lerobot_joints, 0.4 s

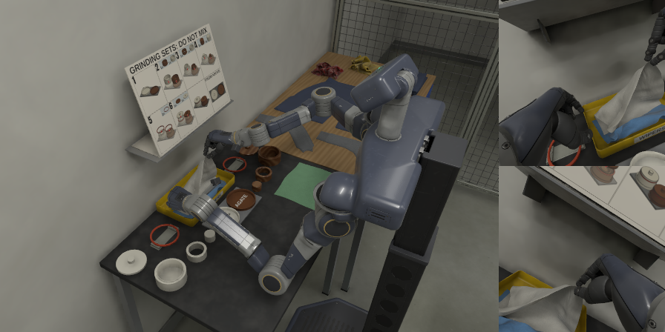R joints 28 83 -98 86 18 -50 90, 670 -49 205, 46 18 -87, 88 1 47, 0, tips 15 38 125, 17 53 126, 7 45 63, -10 43 56, -22 41 51. L joints 24 31 -24 85 35 -56 4, 638 154 135, 28 -43 -86, -95 1 -32, 23, tips 15 -21 124, 15 -73 126, 7 -44 74, -10 -40 66, -22 -39 59. Torso joints 604. Base. Camera -92 982 1170, 38 -68 -63, -87 -49 1
{"right_j1.pos": 27.6, "right_j2.pos": 83.4, "right_j3.pos": -98.1, "right_j4.pos": 85.6, "right_j5.pos": 18.3, "right_j6.pos": -49.7, "right_j7.pos": 90.0, "right_grip.pos": 0, "right_thumb_x.pos": 14.6, "right_thumb_y.pos": 38.1, "right_thumb_z.pos": 125.4, "right_index_x.pos": 16.7, "right_index_y.pos": 53.4, "right_index_z.pos": 126.2, "right_middle_x.pos": 6.6, "right_middle_y.pos": 45.0, "right_middle_z.pos": 62.9, "right_ring_x.pos": -9.9, "right_ring_y.pos": 42.6, "right_ring_z.pos": 55.9, "right_little_x.pos": -21.8, "right_little_y.pos": 41.5, "right_little_z.pos": 50.9, "left_j1.pos": 23.7, "left_j2.pos": 30.8, "left_j3.pos": -24.1, "left_j4.pos": 85.1, "left_j5.pos": 34.9, "left_j6.pos": -56.3, "left_j7.pos": 4.5, "left_grip.pos": 23, "left_thumb_x.pos": 14.7, "left_thumb_y.pos": -20.7, "left_thumb_z.pos": 124.4, "left_index_x.pos": 15.1, "left_index_y.pos": -72.8, "left_index_z.pos": 125.5, "left_middle_x.pos": 6.5, "left_middle_y.pos": -43.6, "left_middle_z.pos": 74.3, "left_ring_x.pos": -9.8, "left_ring_y.pos": -40.3, "left_ring_z.pos": 65.8, "left_little_x.pos": -21.8, "left_little_y.pos": -39.5, "left_little_z.pos": 59.4, "t1.pos": 603.8, "forward.pos": 0.0, "left.pos": 0.0, "turn_left.pos": 0.0}

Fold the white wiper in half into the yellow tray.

{"right_j1.pos": 27.8, "right_j2.pos": 86.9, "right_j3.pos": -95.6, "right_j4.pos": 89.9, "right_j5.pos": 23.3, "right_j6.pos": -53.8, "right_j7.pos": 87.4, "right_grip.pos": 0, "right_thumb_x.pos": 15.7, "right_thumb_y.pos": 52.7, "right_thumb_z.pos": 120.8, "right_index_x.pos": 18.8, "right_index_y.pos": 39.3, "right_index_z.pos": 121.2, "right_middle_x.pos": 6.6, "right_middle_y.pos": 45.1, "right_middle_z.pos": 62.9, "right_ring_x.pos": -10.0, "right_ring_y.pos": 42.8, "right_ring_z.pos": 55.6, "right_little_x.pos": -21.5, "right_little_y.pos": 41.5, "right_little_z.pos": 50.9, "left_j1.pos": 27.9, "left_j2.pos": 28.6, "left_j3.pos": -21.9, "left_j4.pos": 88.4, "left_j5.pos": 42.9, "left_j6.pos": -60.2, "left_j7.pos": 0.4, "left_grip.pos": 23, "left_thumb_x.pos": 14.7, "left_thumb_y.pos": -21.2, "left_thumb_z.pos": 124.4, "left_index_x.pos": 14.3, "left_index_y.pos": -72.5, "left_index_z.pos": 125.5, "left_middle_x.pos": 6.5, "left_middle_y.pos": -43.7, "left_middle_z.pos": 73.8, "left_ring_x.pos": -9.9, "left_ring_y.pos": -40.1, "left_ring_z.pos": 64.9, "left_little_x.pos": -21.6, "left_little_y.pos": -39.5, "left_little_z.pos": 59.5, "t1.pos": 603.8, "forward.pos": 0.0, "left.pos": 0.0, "turn_left.pos": 0.0}
